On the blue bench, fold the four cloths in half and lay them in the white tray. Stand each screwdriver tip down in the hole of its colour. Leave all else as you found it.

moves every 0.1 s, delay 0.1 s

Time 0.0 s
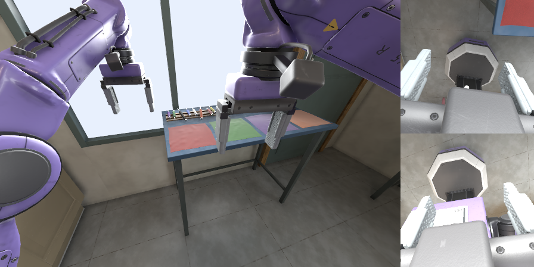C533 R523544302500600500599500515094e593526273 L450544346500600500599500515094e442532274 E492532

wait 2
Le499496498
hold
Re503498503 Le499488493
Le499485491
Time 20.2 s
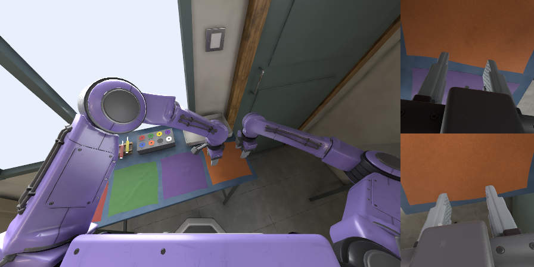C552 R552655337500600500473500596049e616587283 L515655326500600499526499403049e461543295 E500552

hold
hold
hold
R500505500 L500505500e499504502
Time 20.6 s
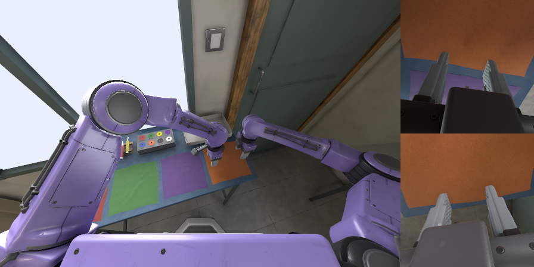C552 R553657337500600500473500596049e616588283 L515657326500600500526500403049e461544296 E500552

R500510500 L500509499e498508504
R500515499 L500515499e497514507
R500517499 L500517499e499515507
R500516499 L500517500
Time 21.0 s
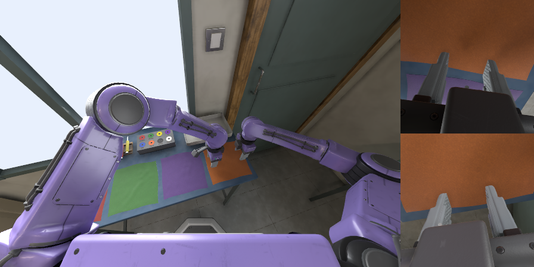C552 R553660337500600500473500596049e616589283 L515660326500600500526500403049e461547297 E500552

R500514499 L500513500
R500510500 L500510499
R500507500 L500507499e499507503
R500504500 L500505500e496507504
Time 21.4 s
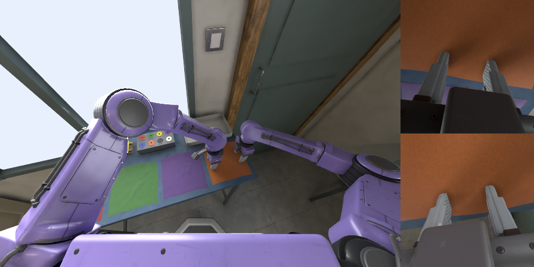C552 R553665336500600500473500596049e615591283 L515665326500600500526500404049e461551299 E500552

Le494506504
hold
hold
hold
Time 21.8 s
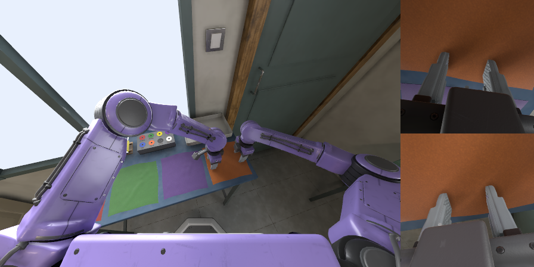C552 R553665337500600500473500596049e615591284 L515665326500600500526500404049e460552300 E500552

R500502500500501500495 L500503500500500500495
hold
hold
hold
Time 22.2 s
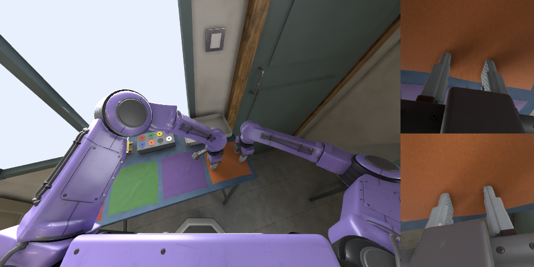C552 R553665337500600500474500597044e615591284 L515665327500600500526500403044e460552300 E500552

R499502501500500500495 L500503500500500500495
hold
hold
hold
R500502501500500501494 L499503501500500500494
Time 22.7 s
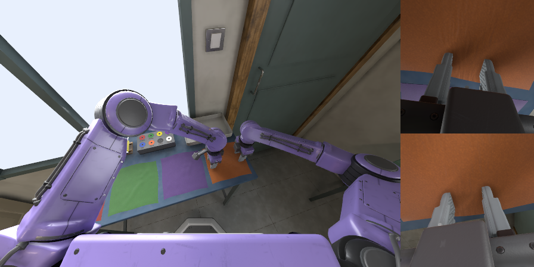C552 R553665337500600500474500597039e615591284 L515665326500600500526500403039e460552300 E500552

hold
hold
hold
R500502501500500500495 L499503501500500500495
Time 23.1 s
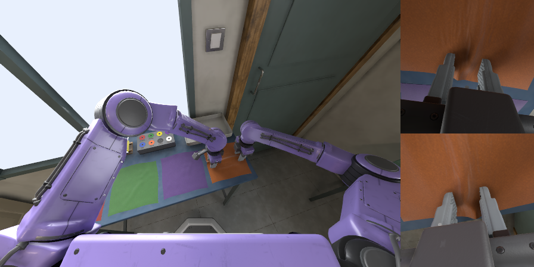C552 R553665337500600500474500597034e615591284 L515665326500600500526500403034e460552300 E500552

hold
R500502501500500500495 L500503501500500500494
hold
R500502501500500500494 L500503500500500500495
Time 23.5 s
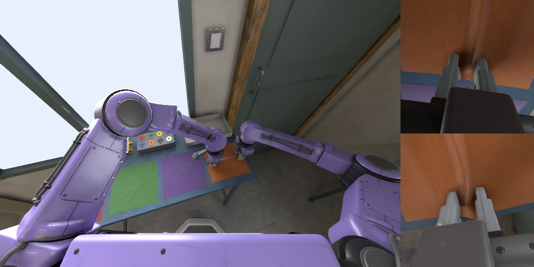C552 R553665337500600500474500597024e615591284 L515665326500600500526500403024e460552300 E500552

hold
R500502501500500500495 L499503500500500500494
hold
R500502501500500500494 L499503500499500500494
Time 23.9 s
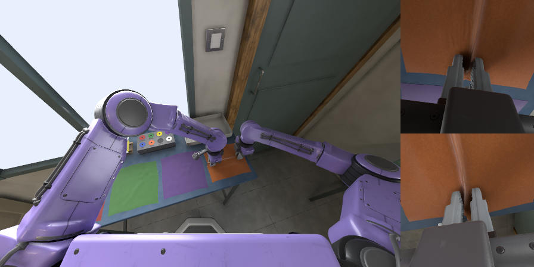C552 R553665337500600500474500597014e615591284 L515665326500600500526500403014e460552300 E500552

hold
hold
R500502500500500500495
L500503499500500500500
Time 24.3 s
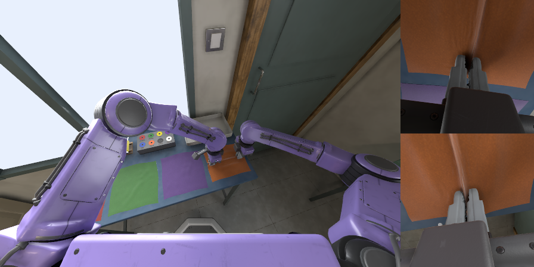C552 R553665337500600500474500597007e615591284 L515665327500600500526500403008e460552300 E500552

hold
hold
hold
hold
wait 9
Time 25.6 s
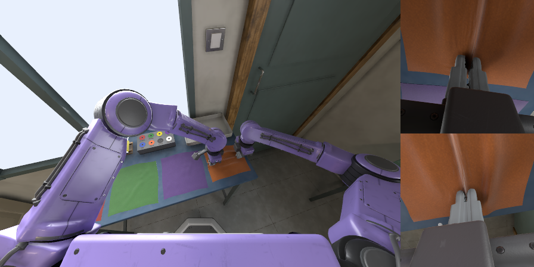C552 R553665336500600500474500597002e615591284 L515665326500600501526501403008e460552300 E500552

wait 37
R500499500 L500500499
R500495500 L500496499
R501489501 L500490500
R501483501 L499483500500500500495
R500478500 L499478500
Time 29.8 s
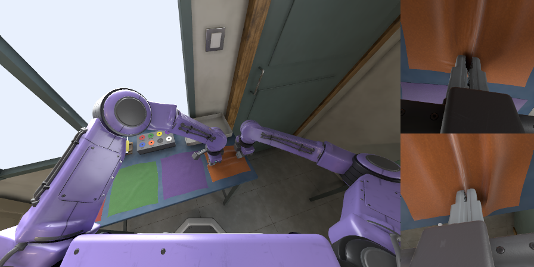C552 R553663336500600500474500597002e615590283 L515663326500600500526500403007e460551299 E500552

R500476499 L499476499
R500473500501499500500e504492498 L500474500e492486496
R500472501502500500500 L500472501502500501500e492483494
R499470502504500501500 L499470502504500502500
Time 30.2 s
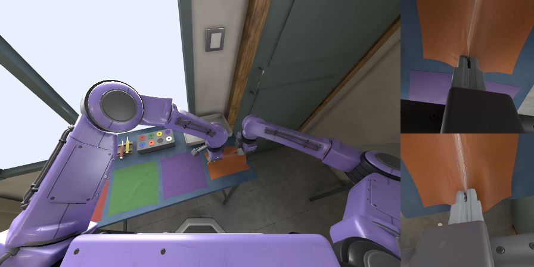C552 R553655336500600500474500597002e617586283 L515655326500600501526501403002e458546298 E500552

R498468503506500502500 L498468502506500502500
R497465504507500502500 L497465504507500502500
R496464504508500502500 L496464505507500502500
R496464505507500501500e503490497 L496464506507500502500
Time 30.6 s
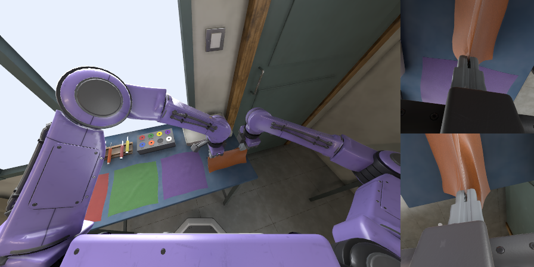C552 R552644337498600507474493596002e619583281 L514644327498600507526507404002e456538294 E500552

R496467505506500501500 L496467505506500502500
R497472505505500501500 L497472504505500502500
R497479503504500501500 L497479503504500501500e495490490
R498487502 L499487502
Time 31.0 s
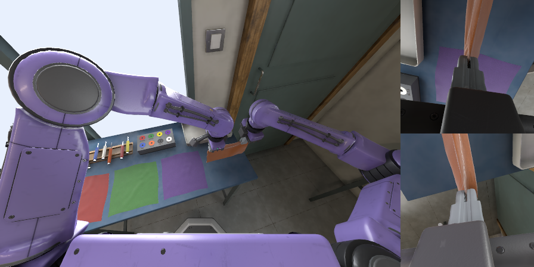C552 R551633339496599515474485595002e620580280 L513633329496599515526515405002e455530288 E500552

hold
hold
hold
hold
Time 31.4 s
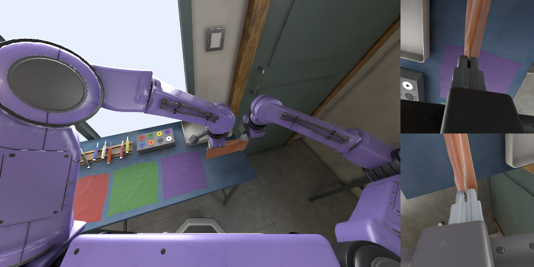C552 R550628340496599517474483595002e620578280 L513628329496599517526517405002e454528287 E500552

hold
hold
hold
hold
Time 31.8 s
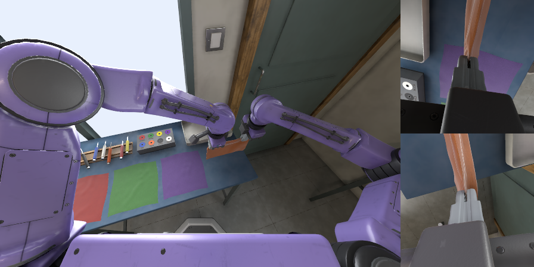C552 R550629340496599517474483595002e620578280 L513629329496599517526517405002e454528287 E500552

R496500510501500501500 L495500510501500501500
R491500521502500501500 L490500521502500501500
R484500536504500501500 L484500536503500501500
R479500545505500501500 L480500544504500501500
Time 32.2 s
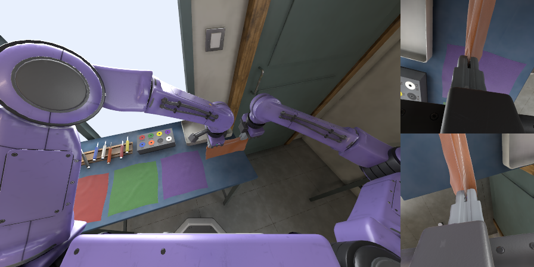C552 R549629343495598517474482595002e618578283 L511628332495598518526518405002e453528288 E500552

R477500550506499501500e471505528 L477500550505499501500
R477500551506499501500e469506527 L477500550506499501500e491513513
R478500549506500502500e468507525 L478500549506500501500e491515513
R479499547506500502500e469505522 L479500547506500502500e493516512
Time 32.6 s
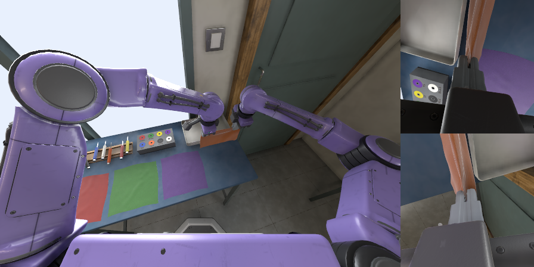C552 R542629359494597522474477594002e609580292 L504629348494597522526523406002e451533292 E500552

R480500545506500502500e469505520 L480500545506500502500
R481500543507500501500e470505517 L481500542506500502500
R482500540507500501500 L482500539506500501500
R483500537507500502500 L484500536506500501500
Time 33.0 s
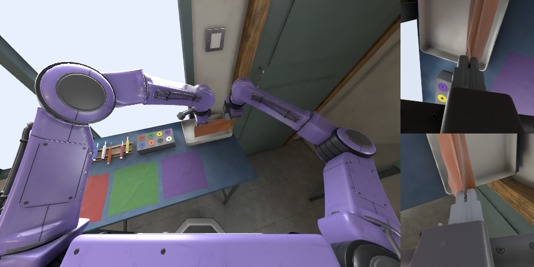C552 R534629375492596528474471592002e597581299 L497629364492596528526530408002e448538296 E500552

R486500534506500502500 L486500533506500501500
R487500531506500502500 L488500531506500502500
R489500529506499501500e479503507 L490500528506500502500
R490500526507499501500e481504507 L490501525506499501500
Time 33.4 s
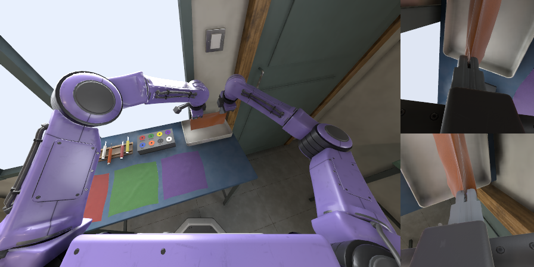C552 R529630387490593534475464590002e588582304 L491630377490593535525536410002e448543299 E500552

R492501523507500501500e484506505 L492501522506499501500
R493501520506500502500 L493501520506500501500
R495505517505500501500 L495505517505500501500
R495510515504500501500 L496511514504500501500
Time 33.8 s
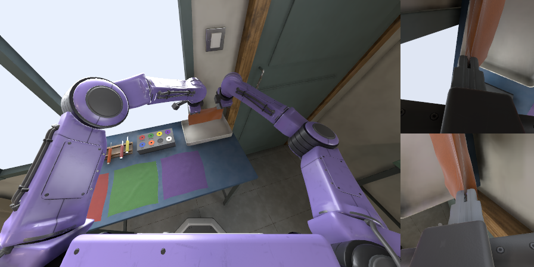C552 R526630396489591541475458587002e581583305 L488629385488591541525542413002e449547300 E500552

R496517513503500501500 L496516512503500501500
R497520510503500501500 L497520510
R498521506503500501500 L498521506503500501500
R500519501503500501500 L500519501
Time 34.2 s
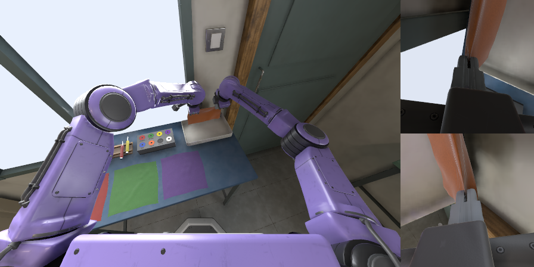C552 R524635401487589544475454586002e577585306 L487635390487589544524546414002e451552302 E500552

R502517495503500501500 L502517494503500501500
R503515491503500501500 L503515490503500501500
R503514488e516510494 L503514488
R504514487501500500500e516509493 L503514487
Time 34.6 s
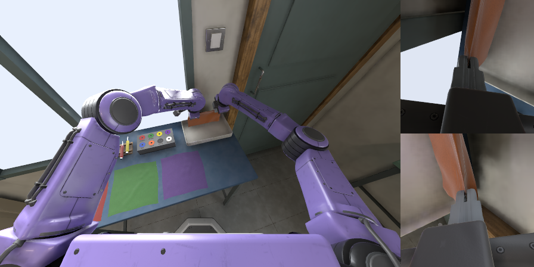C552 R524641400486587547476451584002e580588305 L487641389487587547524549416002e453553302 E500552

R504513486501500500500e515509494 L503513487501500500500
R504513486 L504512486e503497498
R504512485 L504511485e503497498
R504512485 L504512485e504498498
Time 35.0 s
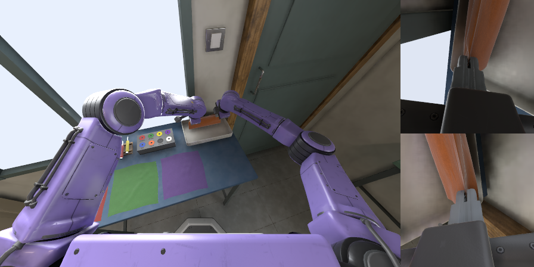C552 R526646395486587548476450583002e585591303 L488646385486586548524550417002e455552301 E500552

R504512486 L504512486
R504514486 L504513486
R504514487 L504514487
R504515487 L503515487e504503500
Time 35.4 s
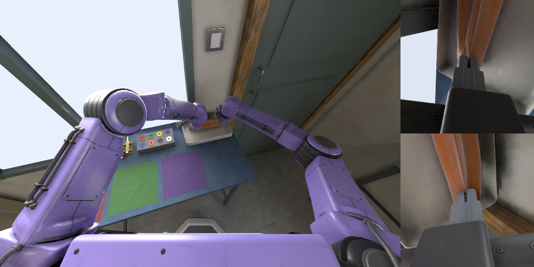C552 R527650390486586548476450583002e590593301 L490650380486586548524550417002e457551300 E500552

R503514488 L503515488e499505502
R503514489 L503514488e499505502
R502513490 L503513490e500505502
R502513491 L502512491e501505502
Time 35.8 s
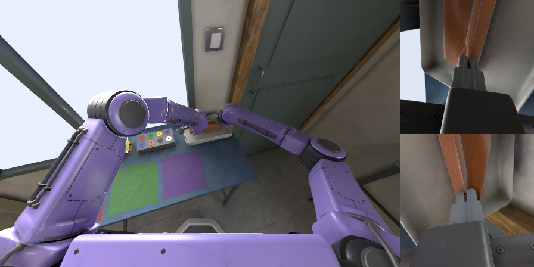C552 R528655386486586548476450583002e593594299 L491655375486586548524550417002e458552300 E500552

R502511493 L502511493e498505502
R502510494 L501510494e497505502
R501508496 L501508495
R501506497 L501506497
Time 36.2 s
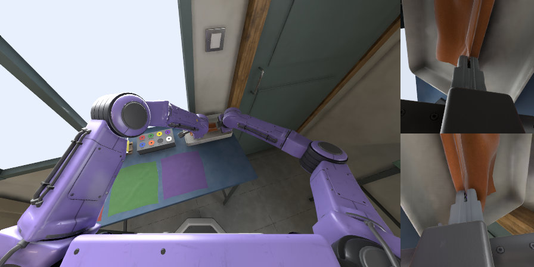C552 R529660383486586548476450583002e594596298 L492660372486586548524550417002e458554301 E500552

hold
hold
hold
hold
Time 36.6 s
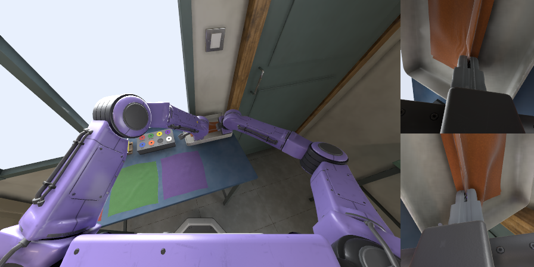C552 R529661382486587548476450583002e595597297 L492661372486586548524550417002e458555301 E500552

R500500500500500500513 L500500500500500500513
hold
hold
hold
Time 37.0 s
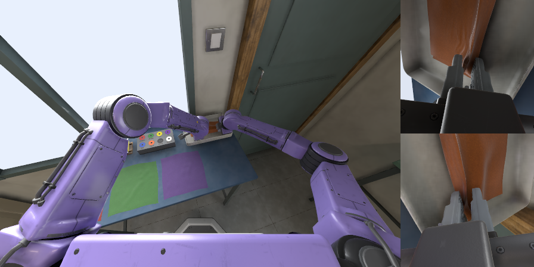C552 R530661382486587548476450583015e595597297 L492661372486586548524550417015e458555301 E500552

hold
R500498499 L500499498
R500497497 L500498497
R501496495 L501496495
R502495493 L502494494
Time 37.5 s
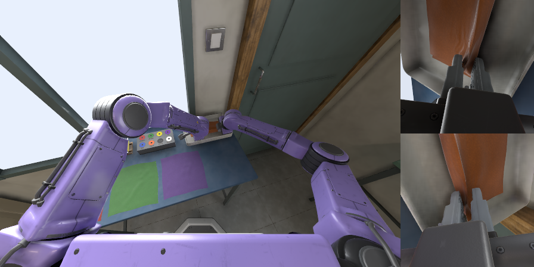C552 R530661382486587548476450583015e595596297 L492661371486586548524550417015e458555301 E500552

R503493492 L502492492
R502491491500500500503 L502491491e495491498
R502490491499500500500 L502490491499500500500
R502490491 L503490491498500500503
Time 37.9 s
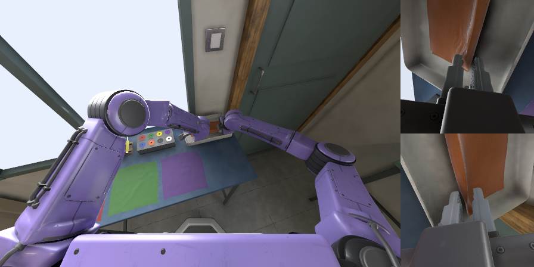C552 R530658379486586548476450583018e598595296 L493658368486586548524550417015e458552300 E500552

R502489491498500499500 L503489490
R503488490497500499504e506497497 L503488490498500499504
R503485489496500499500 L503485489496500499500
R503482488494500498505 L503482489494500498505
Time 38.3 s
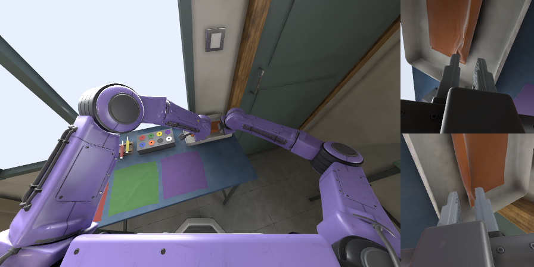C552 R531654376487588546476452584022e600593295 L494654365487588546524548416022e457548299 E500552

R503479488492500498500 L503479488492500498500
R503477488491500497503 L503477488491500497503
R503478490491500498500 L503478489491500498500
R502481491493500498500 L503481491492500498500
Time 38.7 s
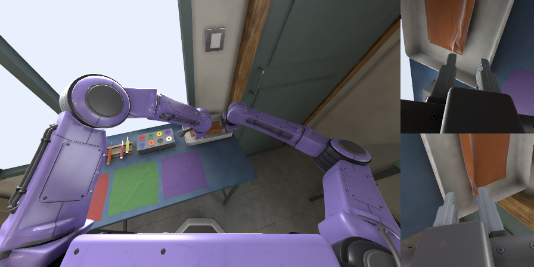C552 R533647371489592538474460588030e602589295 L495647361489592538525540412030e452544298 E500552

R502488494495500499500 L502488494
R501494497
L500499499
hold
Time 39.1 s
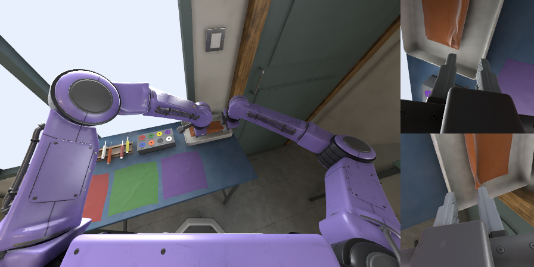C552 R533643370490594533474466590030e602586296 L496643359491594533526534410030e448542298 E500552

hold
hold
R498501508499500500495e493503504 L497502508499500500495
R496503517498500499486e484504509 L496503517498500500486
R494506527497500499500e474506514 L493506527497500499500
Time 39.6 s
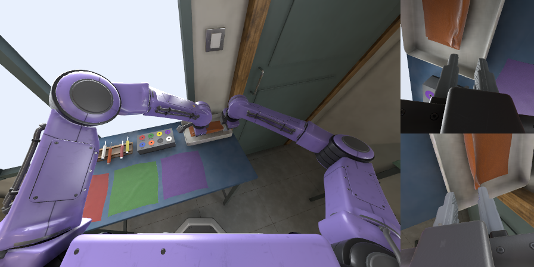C552 R533643371490594532474466590030e601586297 L495643360491594532526534409016e448542299 E500552

R492509533496500499479 L492509533496500499492
R492512533496500499500 L492512533496500498500
R492513530496500499479 L493513530496500498500
R493515526497500499500 L494516526497500499500
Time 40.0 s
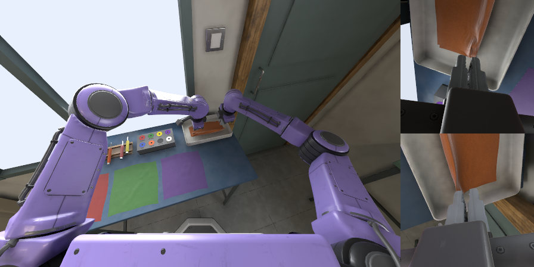C552 R530646382492596527473471592004e590588301 L493646371492596528526529408006e446551302 E500552

R494518522498500499495 L494518522497500499494
R496520515498500499500 L496521515497500499500
R498521508497501499500 L497520508497500499500
R500520501497500499500 L500519500497500499500e501520503
